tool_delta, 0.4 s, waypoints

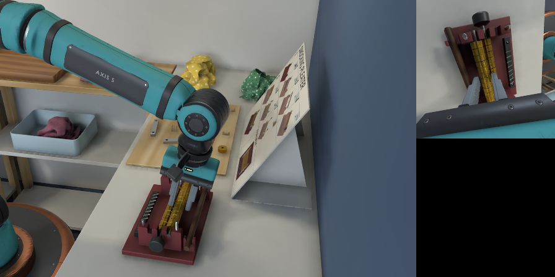R -45 622 757, -21 98 3, -96 -21 18, 26. Camera 688, 1 52 85, 100 -2 0

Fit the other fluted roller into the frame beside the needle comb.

R469516437514498500505
